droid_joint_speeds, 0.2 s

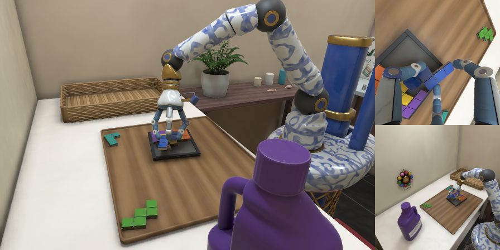R joints 29 31 -19 94 43 65 -57, 498 -247 78, 33 35 -88, 94 -24 26, 63, tips 0 -35 146, 37 21 146, -36 19 147. Torso joints 500. Camera 962 347 471, -61 -67 -42, -75 67 2

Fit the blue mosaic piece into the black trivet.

[0.22, 0.38, 0.10, -0.59, -0.18, 0.48, -0.45, 0.67, 0.000, 0.000, 0.000, 0.000, 0.000, 0.000, 0.000, 0.000, 0.000, 0.000]
